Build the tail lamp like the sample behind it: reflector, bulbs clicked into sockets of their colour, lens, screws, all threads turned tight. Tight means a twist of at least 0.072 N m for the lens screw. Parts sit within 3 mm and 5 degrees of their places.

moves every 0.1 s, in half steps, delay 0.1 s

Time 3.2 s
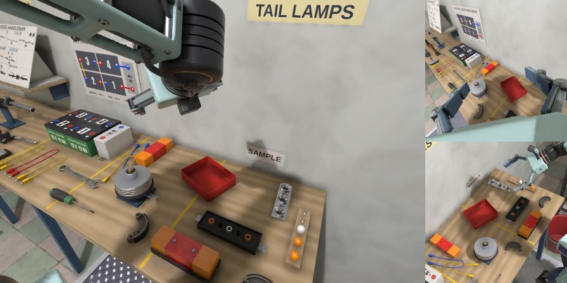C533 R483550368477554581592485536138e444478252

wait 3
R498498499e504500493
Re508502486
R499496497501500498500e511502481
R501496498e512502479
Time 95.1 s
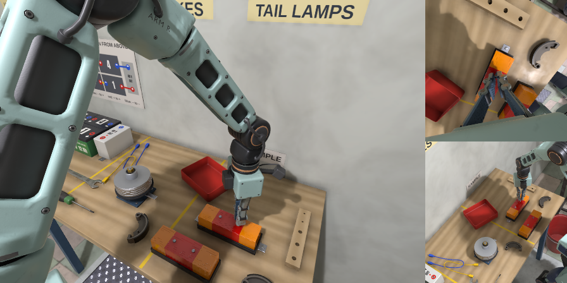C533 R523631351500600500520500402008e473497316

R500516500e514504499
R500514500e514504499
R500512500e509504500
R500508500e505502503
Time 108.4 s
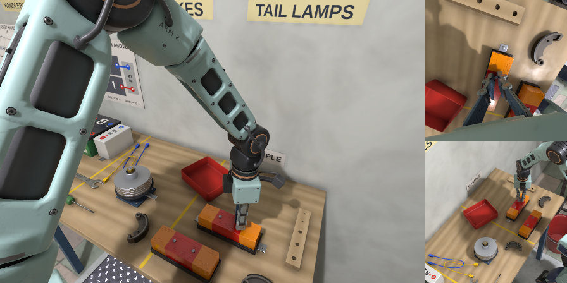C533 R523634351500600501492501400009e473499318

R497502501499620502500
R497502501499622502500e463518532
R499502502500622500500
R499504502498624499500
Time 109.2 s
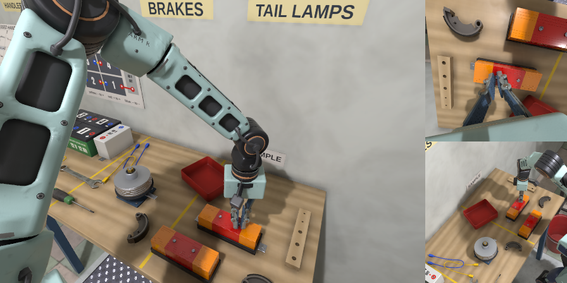C533 R523634351500600500403500525008e459507330

R501504503500624500500
R501504503498622499500
R502504501499622502500e469538531
R502504501499624502500
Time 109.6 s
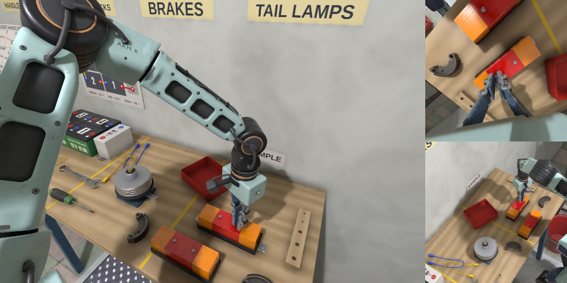C533 R523634351500600500459500591008e452514336

R502504501500622500500
R503504499498620499500e474538525
R503504499498622499500
R503504499500622500500e477542524
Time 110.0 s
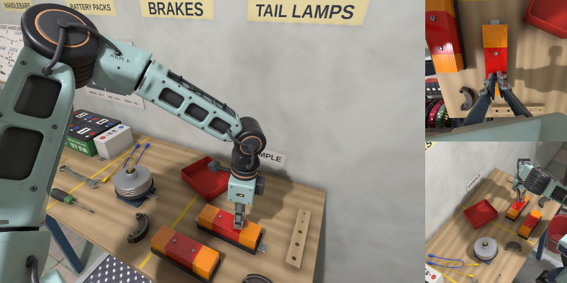C533 R523634351500600500545500589008e447521341

R503504499500622500500
R501504498497624501500e480540519
R501504498499622502500
R501504498499622502500e486538517
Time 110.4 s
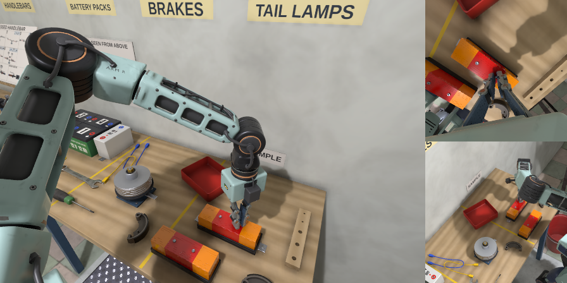C533 R523634352500600500598500521008e443528344

R499504497499622502500
R499504497497614501500e486534513
R499504497497574501500
hold
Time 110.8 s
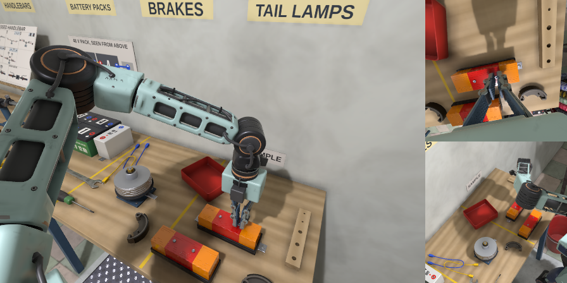C533 R523634352500600500582500443008e440534347

R499504497500506500500
hold
hold
R499500497500474500510
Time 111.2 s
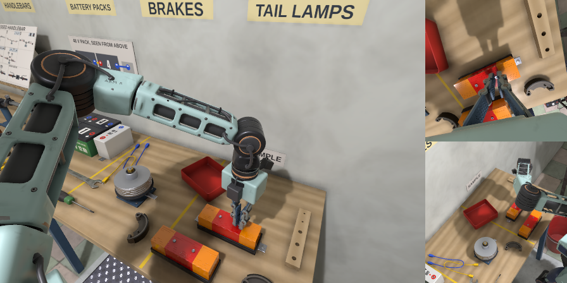C533 R523634351500600501579500439008e440534347

R499496497500444500507e502488497
R498496499500414500500
R499496502500394500500
R501496503501382498500e512468486
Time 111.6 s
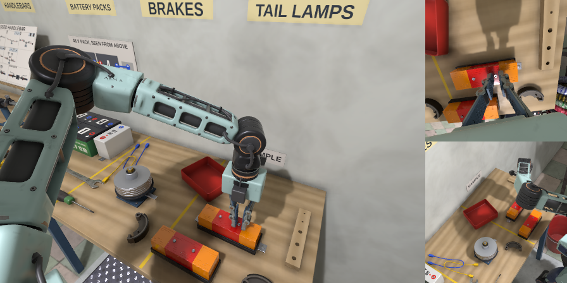C533 R523634351500600500598500483015e442529345

R502498501501382498500
R500500500500382500500e516468484
R500500500500380500500
R500500500501380498500e520466481
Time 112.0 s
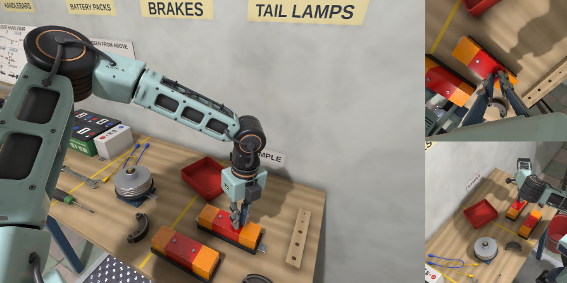C533 R523634351500600500576500565015e446522341

R500500500503382499500
R500500500500382500500e523468481
R500500500500382500500
R499500502500380500500e526470478
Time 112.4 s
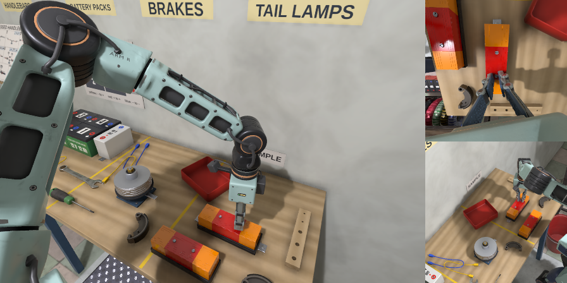C533 R523634351500600500497500600015e451515337

R500500500500380500500
R500500500501380498500e528470475
R500500500501380498500
R500500500500380500500e531474474
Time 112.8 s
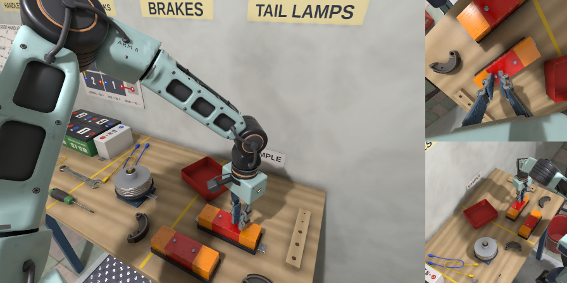C533 R523634351500600500421500561015e457508331

R500500500500380500500
R501500498500382500500e532478472
R501500498500382500500
R500502500500382500500e533482475
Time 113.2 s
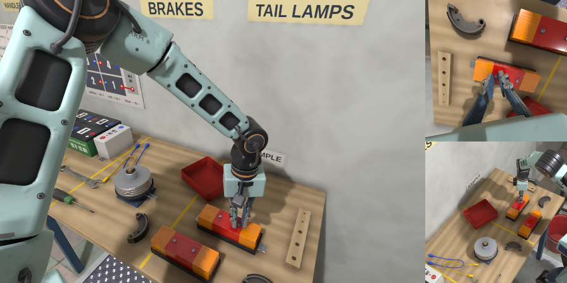C533 R523634351500600500403500477015e464503325

R500502500502380501500
R500504500502382501500e533486475
R502504501501390498500
R499504502500432500500
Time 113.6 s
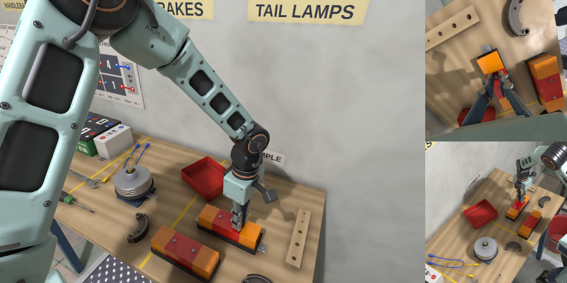C533 R523634351500600500457500410015e471500320

R502504501500476500500
hold
hold
R500504500500528500493
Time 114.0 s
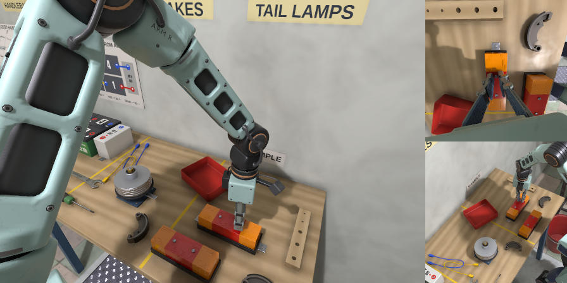C533 R523634351500600500476500403015e472500319

R500504500500558500493
R498504499500588500486e475512523
R500502500500610500500
R500502500499620502500e466520531
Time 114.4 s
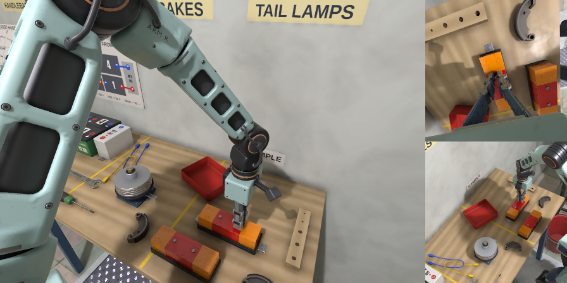C533 R523634351500600500434500425008e468501323

R499502502499622502500
R499502502500622500500e463524532
R501502503500622500500
R501504503499622502500
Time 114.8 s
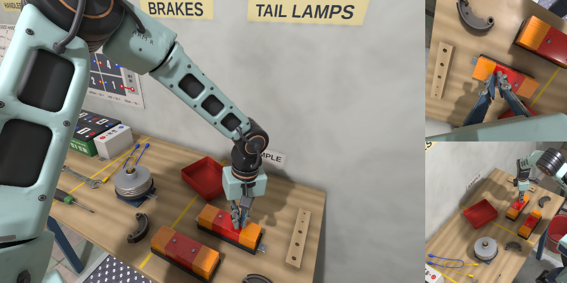C533 R523634351500600500400500503008e461506329

R502504501499622502500e466532531
R502504501500622500500
R502504501498620499500e467534530
R502504501498620499500
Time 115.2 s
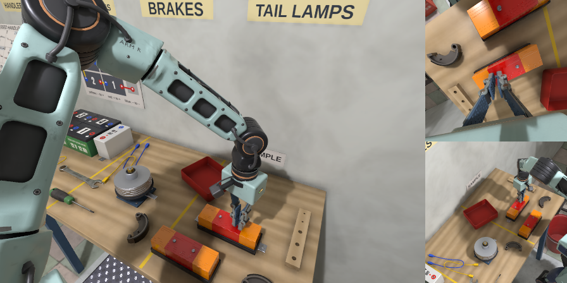C533 R523634351500600500440500580008e454512335

R502504501499624502500e471540530
R503504499500624500500
R503504499500620500500e474538525
R503504499500620500500
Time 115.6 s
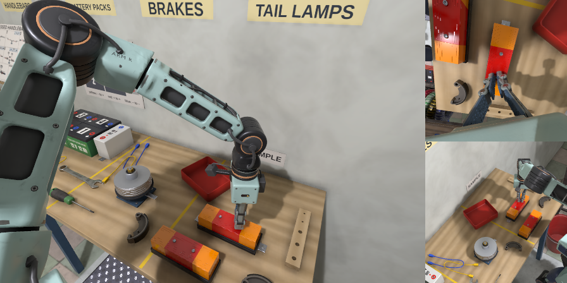C533 R523634351500600500525500597007e448519340

R503504499497622501500e478540522
R503504499497620501500
R504504498498622499500e480538519
R502504497500622500500
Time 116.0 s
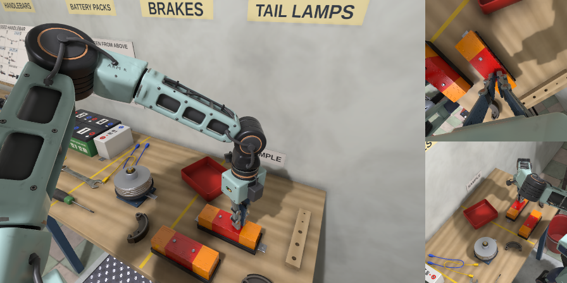C533 R523634351500600500590500543008e444527344

R502504497500622500500e484538516
R502504497497622501500
R501504498497614501500e488536514
R501504498499572502500
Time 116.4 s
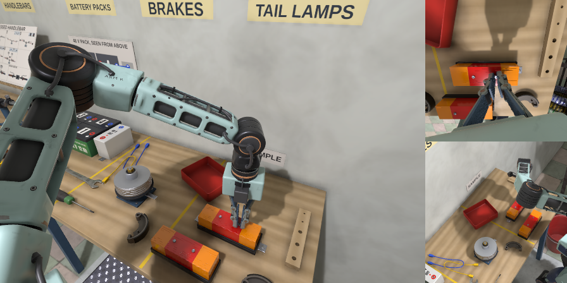C533 R523634351500600500590500457008e441533346

R499504497500528500500
hold
hold
R499500497500474500510
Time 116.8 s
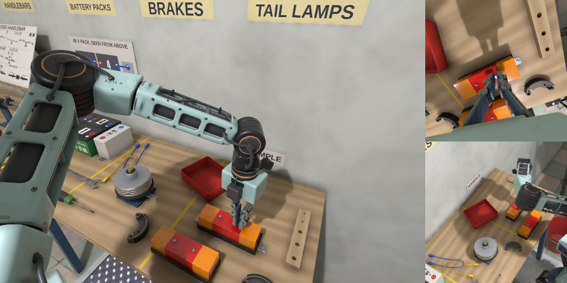C533 R523634351500600500579500439008e440534347

R499496497500444500507e503486495
R499496497500416500500
R502496501500398500500e510474490
R501498503501390498500
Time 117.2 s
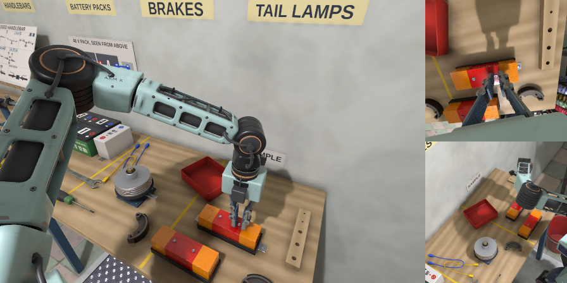C533 R523634351500600500598500481015e442530345

R499500502501390498500e512472486
R500498500500386500500
R500498500500388500500e518470485
R500500500500390500500
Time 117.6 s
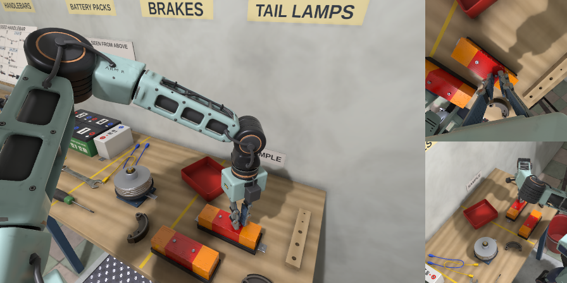C533 R523633351500600500580500560015e445523342

R498502499500388500500e519470483
R500500500503388499500
R500500500503388499500e523468481
R502500501500388500500
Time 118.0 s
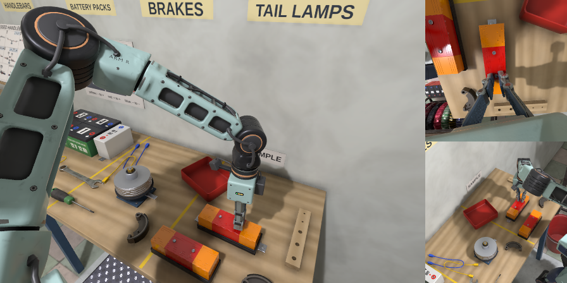C533 R523634351500600501509499600015e450516337

R502500501500388500500
R500500500500388500500e526470475
R501498498501388498500
R500500500501390498500e526474475
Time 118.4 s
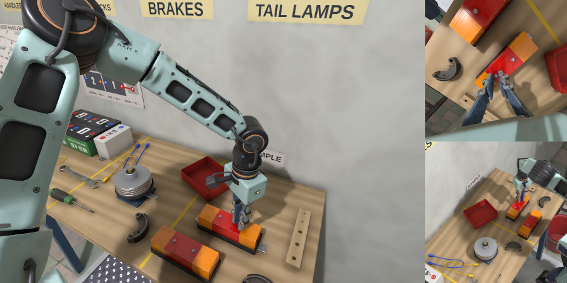C533 R523634351500600500432500573015e456509332

R500500500500390500500
R500500500500388500500e529478477
R500500500500388500500
R500502500500390500500
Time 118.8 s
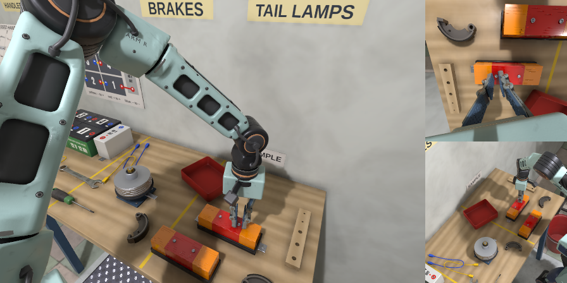C533 R523634351500600500400500499015e462504327

R500504500500388500500e531484474
R500504500502388501500
R500504500502396501500e528488479
R499504502500434500500
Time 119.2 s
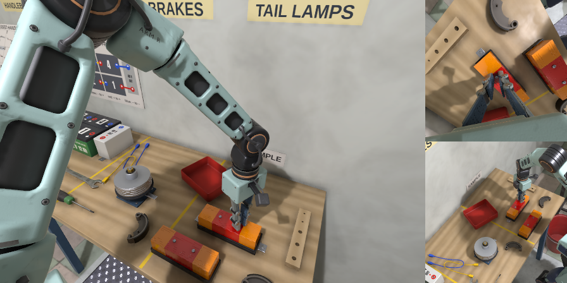C533 R523634351500600500432500426015e469501322

R499504502500476500500
hold
hold
R497504501500528500493
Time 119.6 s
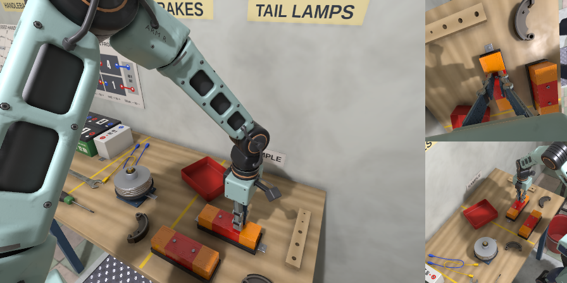C533 R523634351500600500449500414014e470501321

R497504501500558500493
R497504501500586500486
R499502502500604500500e471518527
R499502502499612502500
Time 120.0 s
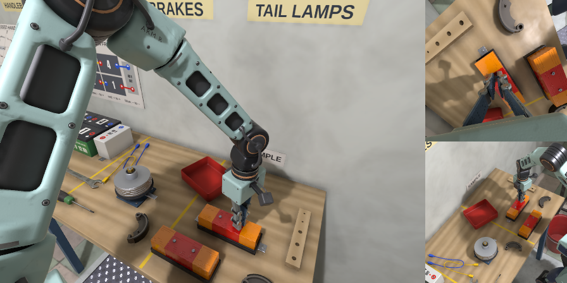C533 R523634351500600500416500446008e465503325

R499502502499614502500e469524531
R501502503500614500500
R501504503500614500500e467528530
R501504503500614500500
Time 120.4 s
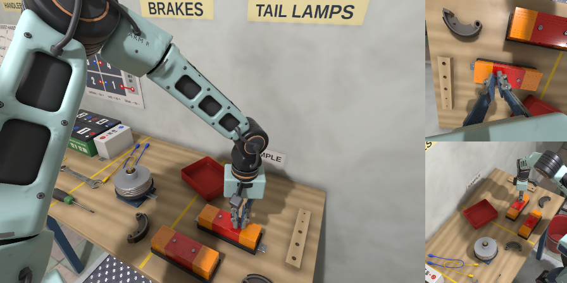C533 R523634351500600500404500526008e459508330

R502504501500614500500
R502504501500614500500e470534529
R502504501499614502500
R502504501499614502500
